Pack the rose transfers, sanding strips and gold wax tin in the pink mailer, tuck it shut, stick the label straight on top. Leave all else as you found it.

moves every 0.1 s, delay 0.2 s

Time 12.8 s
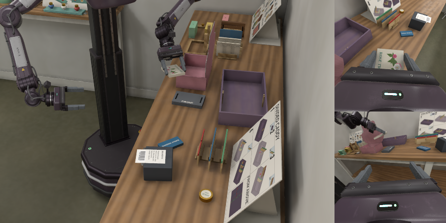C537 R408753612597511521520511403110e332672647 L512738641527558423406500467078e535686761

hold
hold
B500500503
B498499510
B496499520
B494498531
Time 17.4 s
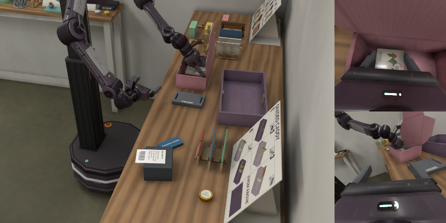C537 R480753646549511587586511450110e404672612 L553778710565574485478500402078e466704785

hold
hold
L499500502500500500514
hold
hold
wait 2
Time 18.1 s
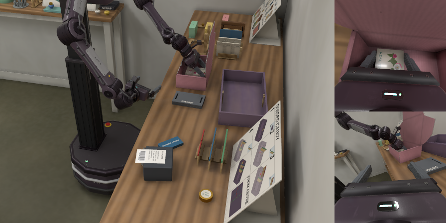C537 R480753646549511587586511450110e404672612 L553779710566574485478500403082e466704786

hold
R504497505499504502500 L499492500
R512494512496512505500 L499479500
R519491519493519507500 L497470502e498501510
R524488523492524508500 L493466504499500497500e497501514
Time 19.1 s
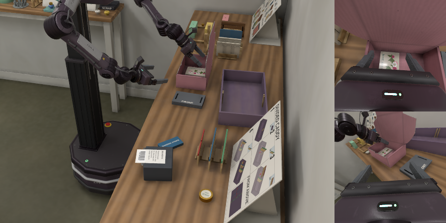C537 R494747658578533554552513416110e393663609 L547759712571568483477500403092e464704797

R522486521492527509500 L479477538499505496500
R520487520492525509500 L481481542499506497500
R517489518493522509500 L482482543499506497500
R511493513495516507500 L483483539499506498500
R504497506 L486485532499505498500
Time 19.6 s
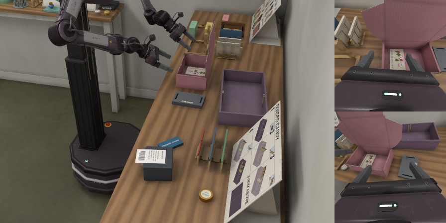C537 R509739670585553501499503400110e397683620 L533744731576559474468500405092e458694828

L490490521500503499500
L495496508
L498499501
hold
hold
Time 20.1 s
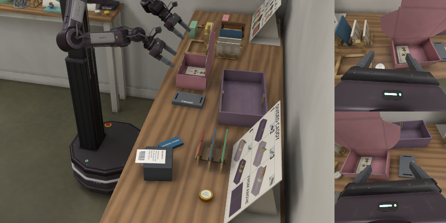C537 R511738672582557491489500401110e398687624 L528738743576557469462500407092e456685840

hold
hold
hold
hold
R498499500
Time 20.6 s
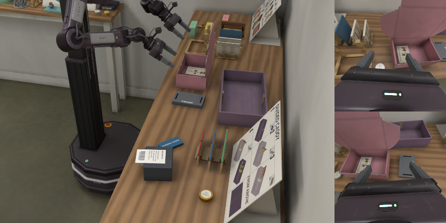C537 R511738672582557491490500401110e398687623 L528738744576558469463500407092e456685840

hold
R498499501 L498499500
hold
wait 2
B500498501
B499494502
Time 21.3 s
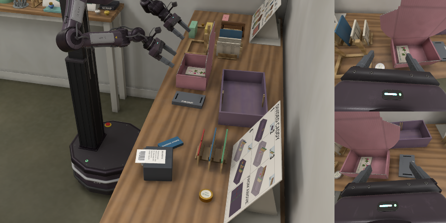C537 R510738672582557491490500401110e398687623 L528738743576558469463500407092e456685840

B499489503
B499485504
B498481505
B498477506
B498473507
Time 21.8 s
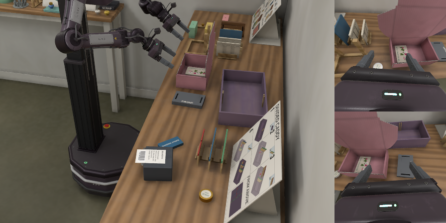C537 R509738669582557492491499400110e398687619 L526738740576558470464500407092e453685836

B497470508
B497466509
B497462510
B496459512
B496455513
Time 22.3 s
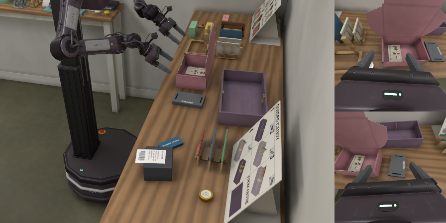C537 R506738656582557494494499400110e396687605 L521738728577557472466500406092e446685823

B496452513
B496449513
B496447514
B496444516
B495442516
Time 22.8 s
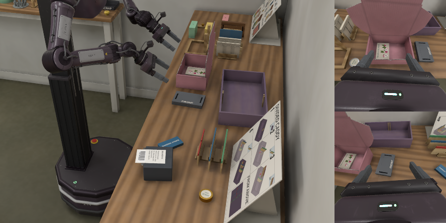C537 R501738634582557499499499400110e395687574 L512738706578558477472500404092e431685795

B495440516
B495438517
B495437518
B494436518
B495434518
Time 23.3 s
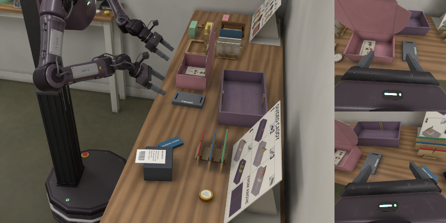C537 R498738608582557505506500400110e395687542 L504738681580557482478500402092e417685765

B495433518
B495433518
B494433518
B495433518
B495434518
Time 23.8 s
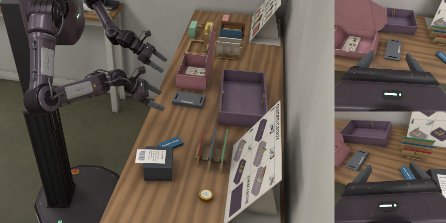C537 R496738580581557510513500401110e398687506 L497738653581558488485500401092e404685730

B495434518
B495434518
B495436518
B495438517
L499500501 B495439517
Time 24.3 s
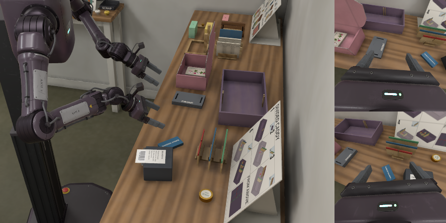C537 R495738554581557515519500402110e402687478 L492738627581558493491500400092e395685702

B495441516
B495444516
B495446515
B496448514
B496451513
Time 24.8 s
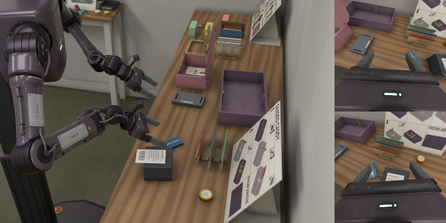C537 R497738527579557521526500403110e410687441 L488738599582558498498500400092e386685664

B496454513
B496457512
B497460511
B497464510
B497468509
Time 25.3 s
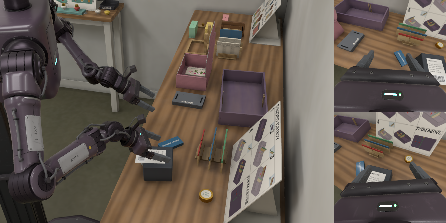C537 R499738507578557525530500405110e416687418 L487738579582558502503500400092e382685639

B497472507
B498476506
B498479506
B499483505
B499488503
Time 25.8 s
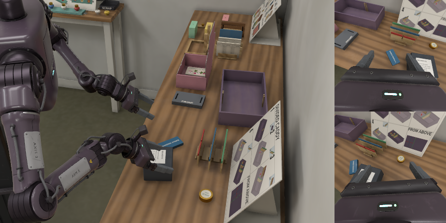C537 R501738496578557527533500406110e420687406 L487738568582558504505500400092e380685626

B499492502
hold
hold
hold
hold
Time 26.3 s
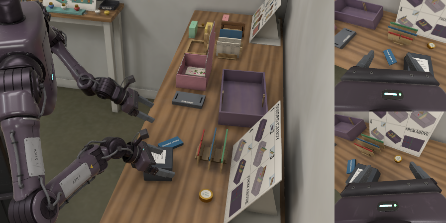C537 R501738493577557527534500406110e422687400 L487738565582558505506500400092e380685621

hold
hold
R508509498500501500480 L507512499500497503476
R519519497500503501500 L516526501499494506500
R528527497500504502500 L524536501498492508500
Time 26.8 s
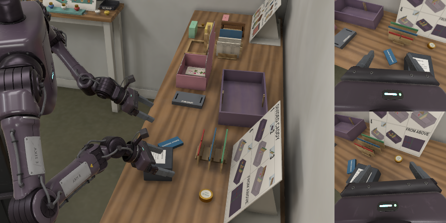C537 R503740493578557527533499406110e422688401 L488741565580559507508500400092e381687619

R532532496499504502500 L527541501499490510500
R533534495499504502500 L523538501499491509500
R531533495500504502500 L517529500499493507500
R526527496500504502500 L508515500499496504500
R520520497500503502500
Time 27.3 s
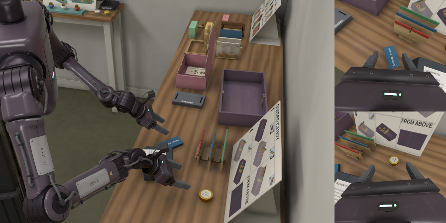C537 R521758491577560520525500403090e427695412 L501761566568571517524500403068e392698605

R510510499
R501503500 L498499501
hold
hold
hold
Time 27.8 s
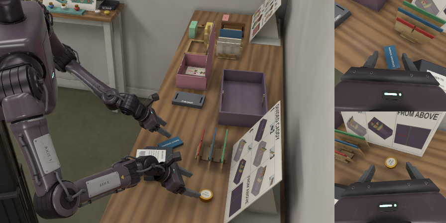C537 R526763490577562518523500403090e430697416 L502762566567572517525500403068e392699604

hold
hold
R500499501 L500499500
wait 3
R506509501 L505510501
R514519503 L512521503
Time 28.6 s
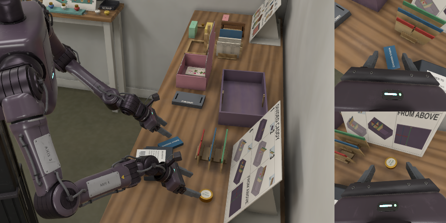C537 R527763490577562518523500403090e430697417 L502762566567572517525500403068e393699604

R520526504 L517529504
R522528505 L519532504
R519525504 L517528504
R514518503 L512520503
R506508501 L504509501
